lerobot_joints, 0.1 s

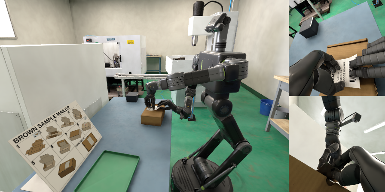R joints 2 23 -66 96 -100 -90 105, 365 -134 902, 90 -33 -28, 26 -9 96, 0, tips 15 41 124, 24 51 125, 6 52 125, -10 42 56, -22 42 51. L joints 81 1 -107 72 99 -43 -13, 417 -138 895, -11 12 -99, -15 98 14, 30, tips 15 -24 124, 21 -68 125, 4 -70 125, -12 -71 121, -28 -72 109. Torso joints 375. Base. Camera 565 980 1409, -7 -94 -34, -100 8 -2
{"right_j1.pos": 2.2, "right_j2.pos": 23.0, "right_j3.pos": -66.2, "right_j4.pos": 96.2, "right_j5.pos": -100.2, "right_j6.pos": -90.1, "right_j7.pos": 104.7, "right_grip.pos": 0, "right_thumb_x.pos": 15.3, "right_thumb_y.pos": 40.9, "right_thumb_z.pos": 123.6, "right_index_x.pos": 23.7, "right_index_y.pos": 51.2, "right_index_z.pos": 125.1, "right_middle_x.pos": 6.2, "right_middle_y.pos": 51.9, "right_middle_z.pos": 124.9, "right_ring_x.pos": -10.1, "right_ring_y.pos": 42.4, "right_ring_z.pos": 56.1, "right_little_x.pos": -21.9, "right_little_y.pos": 41.8, "right_little_z.pos": 51.3, "left_j1.pos": 81.5, "left_j2.pos": 1.2, "left_j3.pos": -107.3, "left_j4.pos": 72.2, "left_j5.pos": 98.9, "left_j6.pos": -42.9, "left_j7.pos": -13.0, "left_grip.pos": 31, "left_thumb_x.pos": 14.9, "left_thumb_y.pos": -24.1, "left_thumb_z.pos": 124.4, "left_index_x.pos": 21.1, "left_index_y.pos": -68.4, "left_index_z.pos": 125.0, "left_middle_x.pos": 4.1, "left_middle_y.pos": -69.5, "left_middle_z.pos": 125.3, "left_ring_x.pos": -12.4, "left_ring_y.pos": -70.6, "left_ring_z.pos": 121.4, "left_little_x.pos": -27.7, "left_little_y.pos": -72.3, "left_little_z.pos": 109.3, "t1.pos": 375.3, "forward.pos": 0.0, "left.pos": 0.0, "turn_left.pos": 0.0}

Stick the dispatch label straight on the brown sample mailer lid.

{"right_j1.pos": 2.3, "right_j2.pos": 23.1, "right_j3.pos": -66.1, "right_j4.pos": 96.1, "right_j5.pos": -100.2, "right_j6.pos": -90.1, "right_j7.pos": 104.9, "right_grip.pos": 0, "right_thumb_x.pos": 17.3, "right_thumb_y.pos": 52.9, "right_thumb_z.pos": 118.6, "right_index_x.pos": 21.7, "right_index_y.pos": 45.2, "right_index_z.pos": 122.1, "right_middle_x.pos": 6.2, "right_middle_y.pos": 47.9, "right_middle_z.pos": 122.9, "right_ring_x.pos": -10.6, "right_ring_y.pos": 41.9, "right_ring_z.pos": 56.6, "right_little_x.pos": -21.2, "right_little_y.pos": 40.9, "right_little_z.pos": 51.9, "left_j1.pos": 79.9, "left_j2.pos": 0.8, "left_j3.pos": -107.7, "left_j4.pos": 70.9, "left_j5.pos": 98.3, "left_j6.pos": -42.4, "left_j7.pos": -13.8, "left_grip.pos": 32, "left_thumb_x.pos": 15.5, "left_thumb_y.pos": -23.9, "left_thumb_z.pos": 124.6, "left_index_x.pos": 21.0, "left_index_y.pos": -70.0, "left_index_z.pos": 126.0, "left_middle_x.pos": 4.1, "left_middle_y.pos": -70.3, "left_middle_z.pos": 125.9, "left_ring_x.pos": -12.4, "left_ring_y.pos": -70.9, "left_ring_z.pos": 121.5, "left_little_x.pos": -27.6, "left_little_y.pos": -73.0, "left_little_z.pos": 109.3, "t1.pos": 375.1, "forward.pos": 0.0, "left.pos": 0.0, "turn_left.pos": 0.0}
